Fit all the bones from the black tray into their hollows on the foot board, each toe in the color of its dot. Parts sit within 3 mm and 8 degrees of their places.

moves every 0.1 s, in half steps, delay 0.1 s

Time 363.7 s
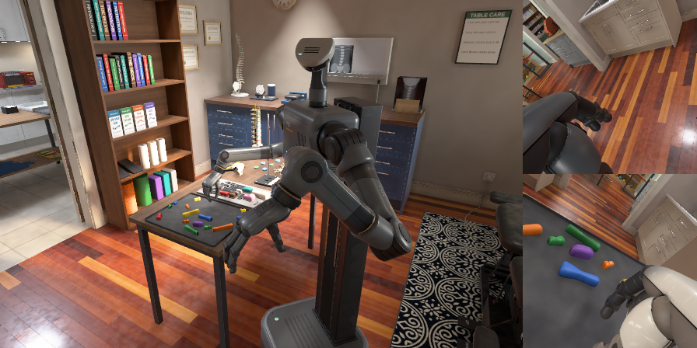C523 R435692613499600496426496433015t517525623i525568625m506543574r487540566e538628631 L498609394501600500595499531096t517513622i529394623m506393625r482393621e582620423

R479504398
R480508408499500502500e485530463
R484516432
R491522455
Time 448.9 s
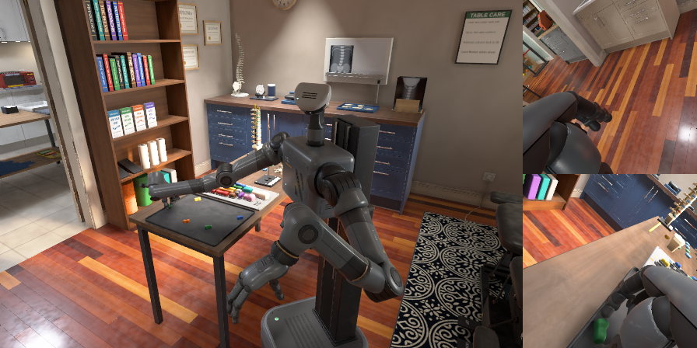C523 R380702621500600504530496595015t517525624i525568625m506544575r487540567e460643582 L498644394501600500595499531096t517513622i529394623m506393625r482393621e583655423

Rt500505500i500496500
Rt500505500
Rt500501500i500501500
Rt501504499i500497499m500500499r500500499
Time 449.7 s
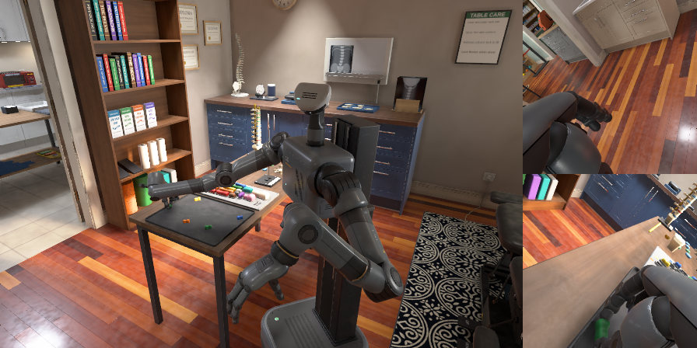C523 R379701621500600504530496595009t516530623i525565624m506544572r487540564e460643582 L498644394501600500595499531096t517513622i529394623m506393625r482393621e583655423

R516472499501492498500m500500497r500500497
R536480500500484500500m500500497r500500497
R556490503500476500500m500500497r500500497e576596508
R571498506500470500500e587592509
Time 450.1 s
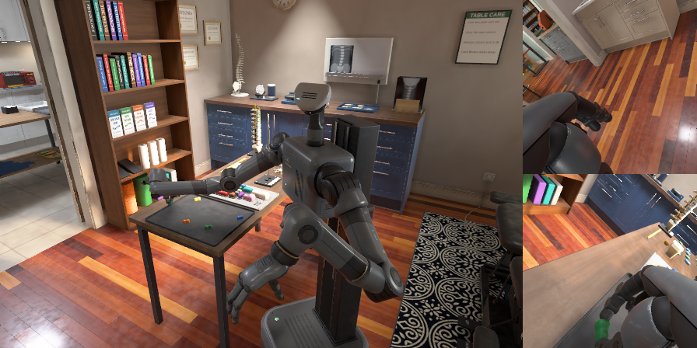C523 R385697621500600505522496597008t516530623i525565624m506544569r487540560e471658584 L498644394501600500595499531096t517513622i529394623m506393625r482393621e583655423

R571502506500470500500t503510498m500500497r500501498
R556510503501476498500
R537516502501484498500m500500497r500501498
R515512501
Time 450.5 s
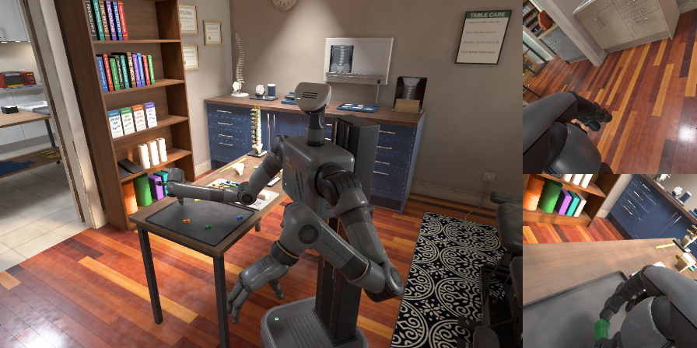C523 R398697621499600505502495600008t516530623i525565624m506544565r487541558e486671586 L498644394501600500595499531096t517513622i529394623m506393625r482393621e583655423

R503506499498498499500
R500500500m500501499r500501499
R500498500500500500500
R500500500
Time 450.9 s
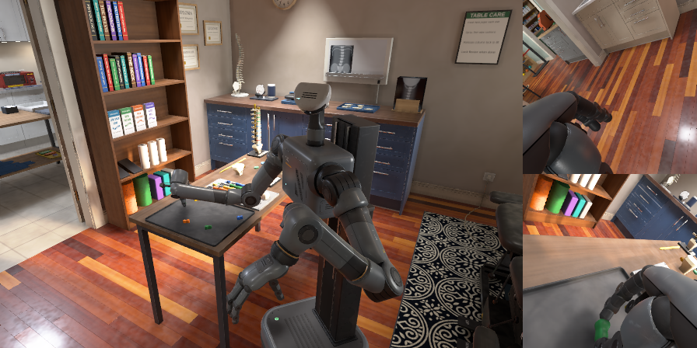C523 R399699621499600504500496600009t516530623i525565624m506545563r487542556e487671586 L498644394501600500595499531096t517513622i529394623m506393625r482393621e583655423

R498508499
R497516496
R499518497
R500514500
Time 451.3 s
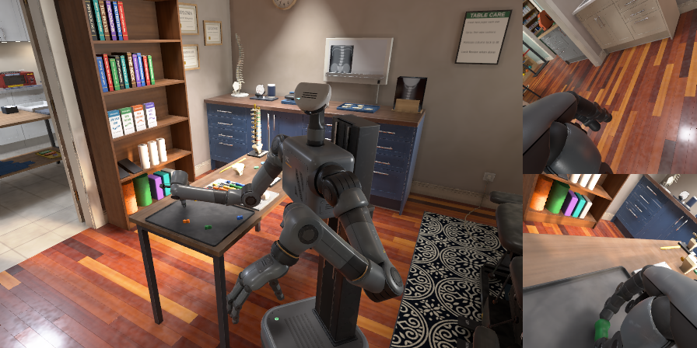C523 R399701621499600504500496600009t516530623i525565624m506545563r486543556e487671586 L498644394501600500595499531096t517513622i529394623m506393625r482393621e583655423

R500508500
hold
R500500500
hold
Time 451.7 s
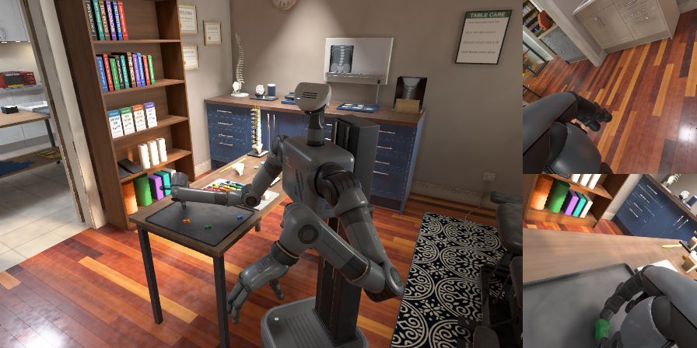C523 R399702621499600504500496600009t516530623i525565624m506545563r486543556e488671586 L498644394501600500595499531096t517513622i529394623m506393625r482393621e583655423

Rt502508498i499493498
Rt501503499i500497499
Rt500499500i500501500
Rt500499500i500501500
Rt500498500i500502500
Rt500498500i500502500
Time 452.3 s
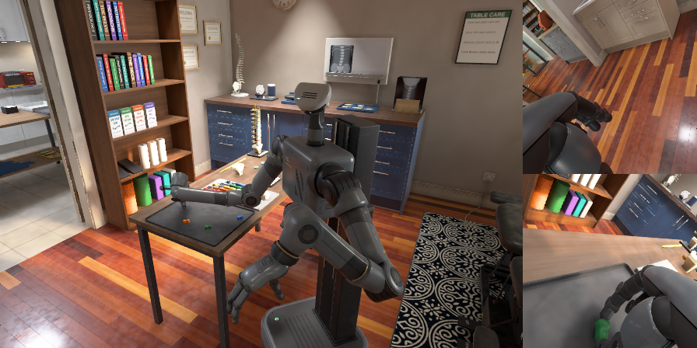C523 R399702621499600504500496600011t516528623i525567625m506545563r486543556e488671586 L498644394501600500595499531096t517513622i529394623m506393625r482393621e583655423

Rt500493500i500505500m500499502r500499502
R500494500m500499505r500499505
R500486500m500500506r500498508
R500480500t501498500m500500506
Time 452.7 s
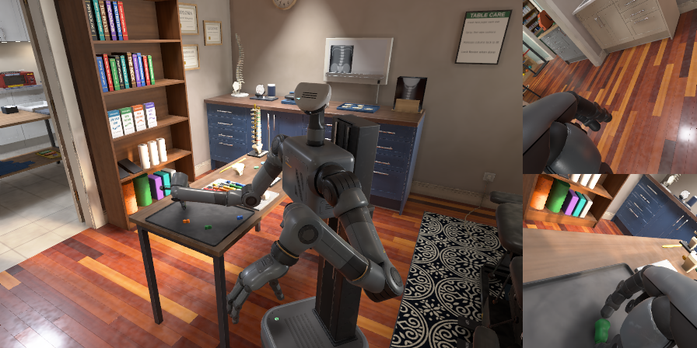C523 R399702621499600504500496600019t516522624i526571625m506544566r487541559e487671586 L498644394501600500595499531096t517513622i529394623m506393625r482393621e583655423

R502480501m500500506r500499505
R502488501m500499505r500500503
hold
Rm500500502
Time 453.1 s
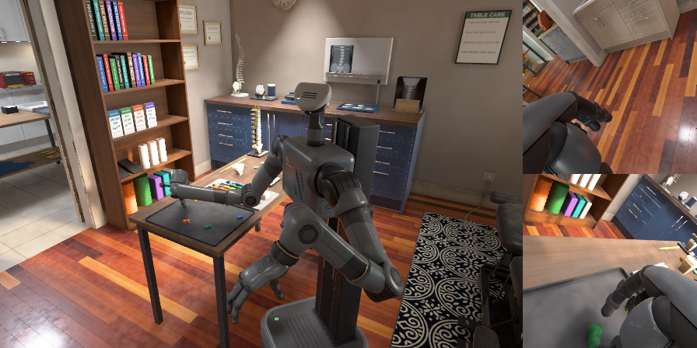C523 R399698621499600504500496600020t517521624i526572625m506544574r487540566e487671586 L498644394501600500595499531096t517513622i529394623m506393625r482393621e583655423

Rr500500501
R500498500t500503500i500499500
R500492500500494500500t500504500i500496500
R500486500500486500500
R500488500500472500500t500501500i500499500
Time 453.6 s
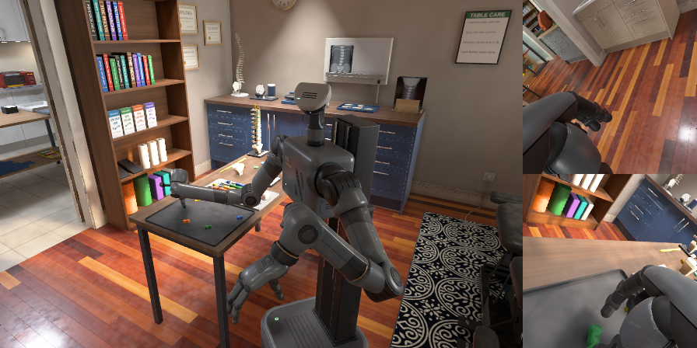C523 R399697621499600504495496600016t517524624i526569625m506544575r487540567e488671587 L498644394501600500595499531096t517513622i529394623m506393625r482393621e583655423

R499494502500458500500t500506499i500496499m500500498r500500498
R501498503497442501500t500501500i500501500m500499500r500500499
R501500503497430501500t500503499i500497499m500500499
R499500502499424502500t500498501i500501501m500500501r500500501e557518548
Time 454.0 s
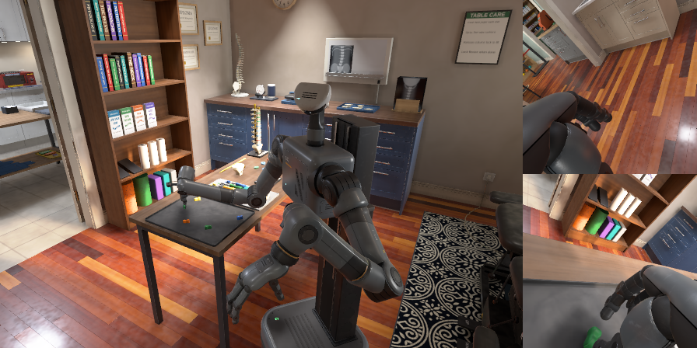C523 R399696621498600502455497589012t517527623i525567624m506543574r487540566e497675592 L498644394501600500595499531096t517513622i529394623m506393625r482393621e583655423

R499500502499422502500t500501500i500499500
R499500502499422502500t501505499i500496499m500500499r500500499
R499500502498424504500t500499500i500500501m500500501r500500501
R499500502500428504500i500502501
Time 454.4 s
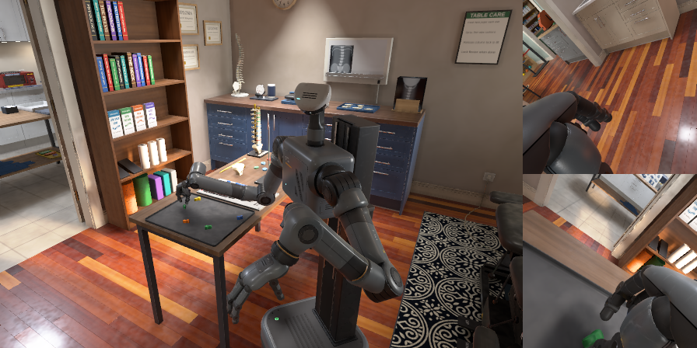C523 R399696621496600500413496550009t517529623i525565624m506544574r487540566e507677603 L498644394501600500595499531096t517513622i529394623m506393625r482393621e583655423

R499498502500436504500m500500501r500500501
R499498502499450502500i500501500
R499500502499464502500t500499500
R499500502499482502500
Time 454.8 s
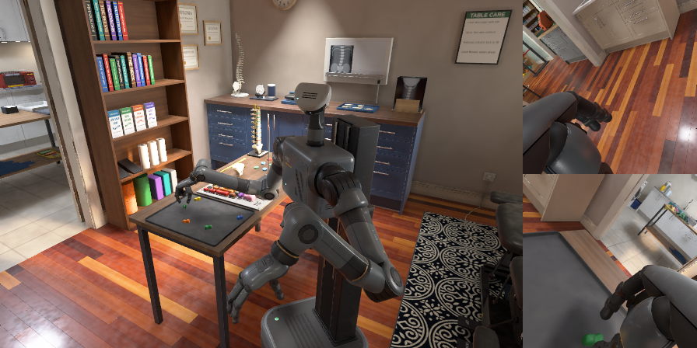C523 R398696621494600499401494513014t517526623i525568625m506544575r487540567e510674612 L498644394501600500595499531096t517513622i529394623m506393625r482393621e583655423

hold
R502500501500500500500
hold
R500502500t500502500i500497500
R500514500498504499500t500504500i500495500
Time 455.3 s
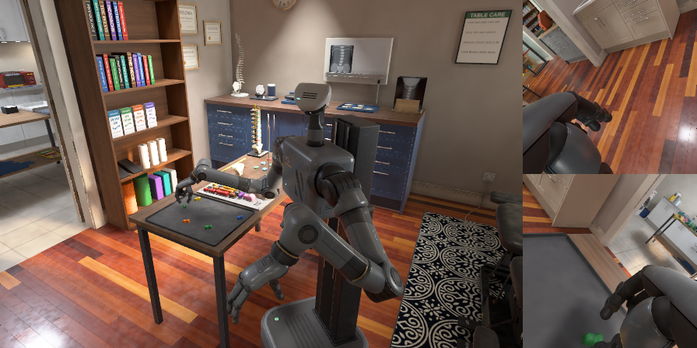C523 R399696621494600499401494511013t517526623i525567625m506544575r487540567e511674612 L498644394501600500595499531096t517513622i529394623m506393625r482393621e583655423

R500526500498506499500t500504500i500495500
R500528500500506500500t500504500i500494500
R500524500t500503500i500494500
R500514500t500503500i500494500
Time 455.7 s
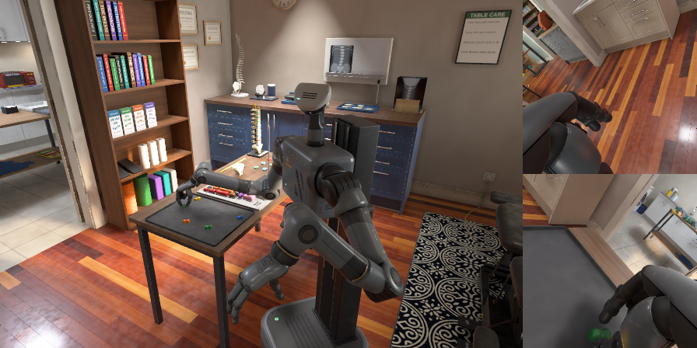C523 R399702621494600498401494515005t517531623i525560625m506544575r487540567e512675611 L498644394501600500595499531096t517513622i529394623m506393625r482393621e583655423

Rt500503500i500494499
Rt500504500i500494499
Rt500499500i500498500
Rt501503499i500496499m500500499r500500499
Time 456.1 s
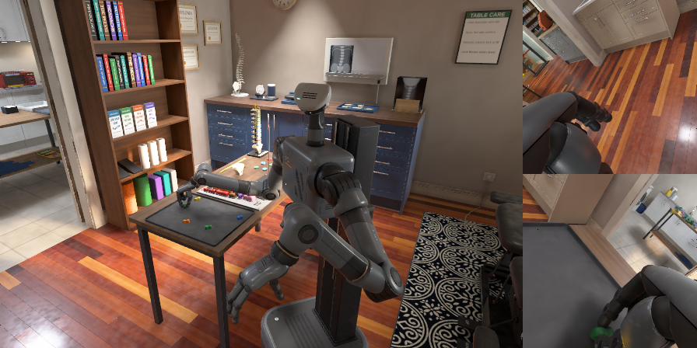C523 R398702621494600498401494514001t517532624i524556625m506544575r487540567e512675610 L498644394501600500595499531096t517513622i529394623m506393625r482393621e583655423

Rt501508498i499492497m500500497r500500497
Rt501511497i499490496
Rm500500497r500500497
R500492500t501510497i499490496m500500497r500500497
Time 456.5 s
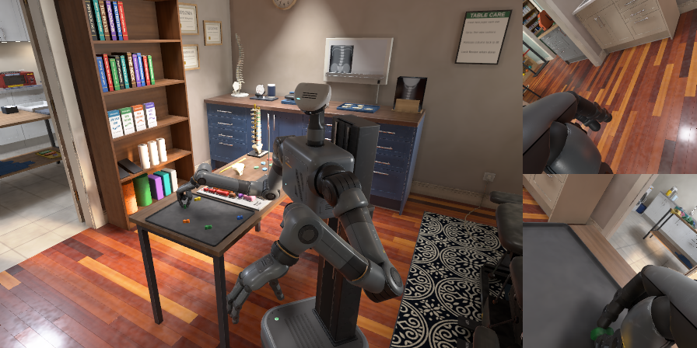C523 R398702621494600498401494514000t516534623i524554625m506544572r487540564e512675610 L498644394501600500595499531096t517513622i529394623m506393625r482393621e583655423

R502482501500502500500t502510497m500500497r500500497
R505470507500508500500m500500497r500500497
R510464516498516499500m500500497r500500497
R518464531499530497500
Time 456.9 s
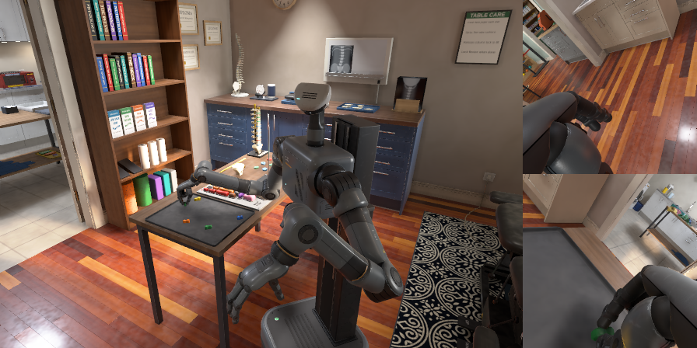C523 R400697623494600498402494521000t516534623i524554625m506544568r487540560e511675611 L498644394501600500595499531096t517513622i529394623m506393625r482393621e583655423

R527470545499544497500m500500497r500501497
R534480557499558497500
R540490564500566496500
R541496567500570496500t503509497m500501498r500501499
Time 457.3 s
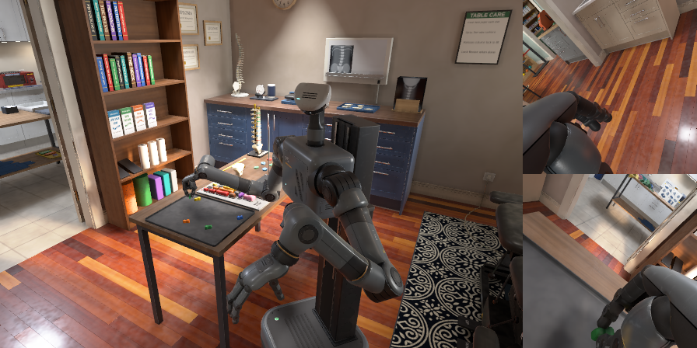C523 R407692635496600500418497558000t516534623i524554625m506544565r487541557e511676607 L498644394501600500595499531096t517513622i529394623m506393625r482393621e583655423

R543500568500572496500e488502488
R542500569500572496500e484498492
R542502569502570496500
R542502569501572498500
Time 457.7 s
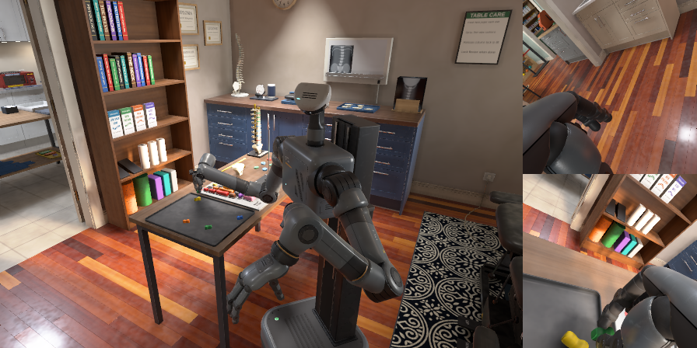C523 R416691650498600501459498591000t516534623i524554625m506545564r487542557e508676605 L498644394501600500595499531096t517513622i529394623m506393625r482393621e583655423

R543502568501572498500
R542500569504572497500
R542500569504572497500
R542502569504572497500
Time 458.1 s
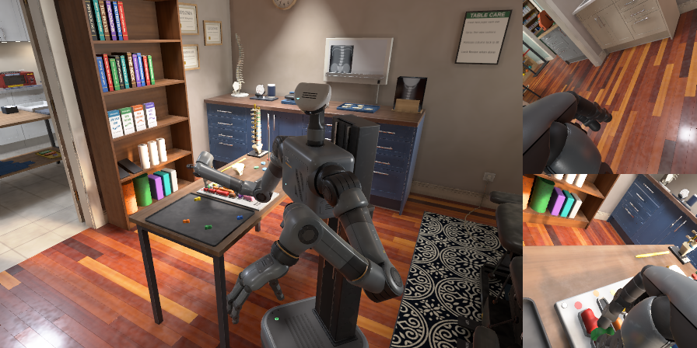C523 R425691665499600503512497599000t516534623i524554625m506545564r487542557e500674604 L498644394501600500595499531096t517513622i529394623m506393625r482393621e583655423

R542502569504570497500
R542500569503570499500e455466527
R541500567503570499500e456462532
R538506563503566499500e458458531
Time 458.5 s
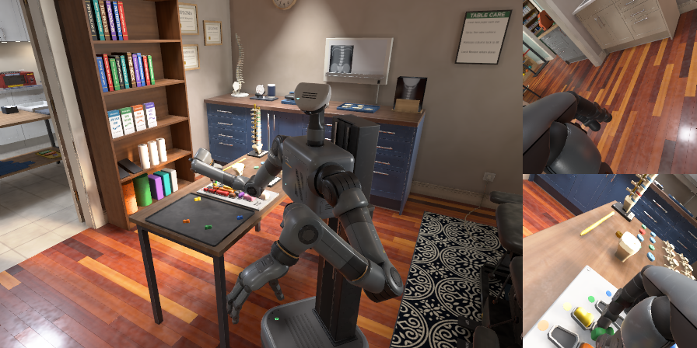C523 R434692680502600504560495580000t516534623i524554625m506545564r487542557e490667609 L498644394501600500595499531096t517513622i529394623m506393625r482393621e583655423

R535512555504558500500t504510498r500501500
R525520539504540500500
R515526525503524499500
R507518512500512500500
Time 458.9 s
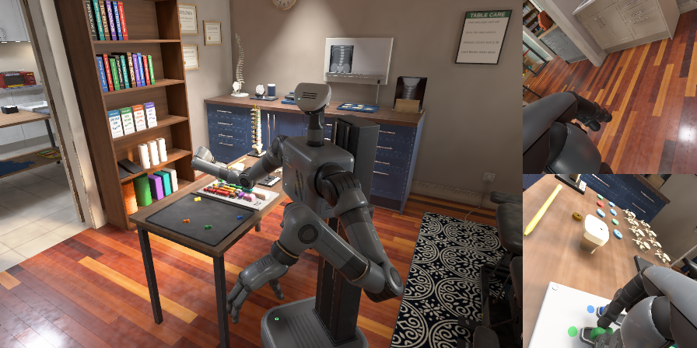C523 R440696689504600505583494556000t517534623i524554625m506545564r486543557e485660614 L498644394501600500595499531096t517513622i529394623m506393625r482393621e583655423

hold
hold
hold
R500508500501492498500
R500516500501486498500
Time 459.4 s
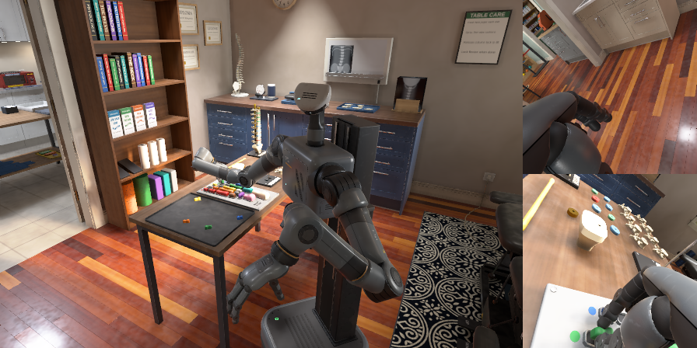C523 R440697689504600505583494555000t517534623i524554625m506545564r486543557e485660614 L498644394501600500595499531096t517513622i529394623m506393625r482393621e583655423

R502516501500490500500
R500512500
R500508500
R500504500
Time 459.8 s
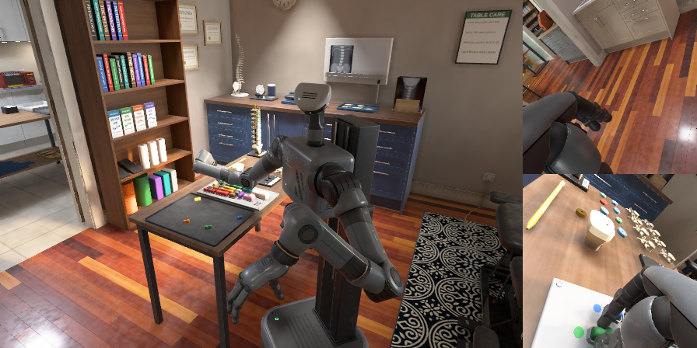C523 R440700690504600506580493560000t517534623i524555625m506545564r486543557e486661614 L498644394501600500595499531096t517513622i529394623m506393625r482393621e583655423

hold
hold
Rt501505498i500495498
Rt499500500i500499500
Rt500499500i500501500
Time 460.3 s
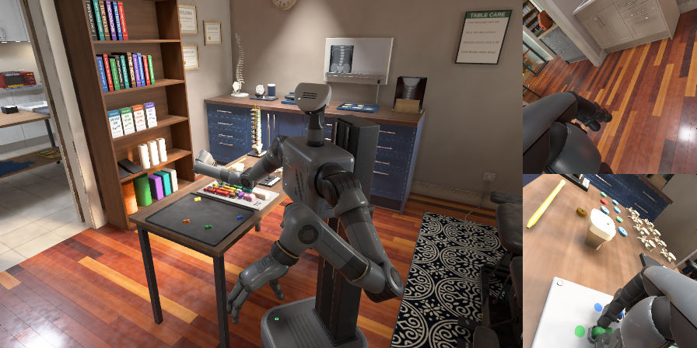C523 R440700690504600506580494560000t517533623i524555625m506545564r486543557e486661614 L498644394501600500595499531096t517513622i529394623m506393625r482393621e583655423

Rt500498500i500501500
Rt500498500i500502500
R500500500t500497500i500503500
R500492500t500491500i501511499m500499504r500499504
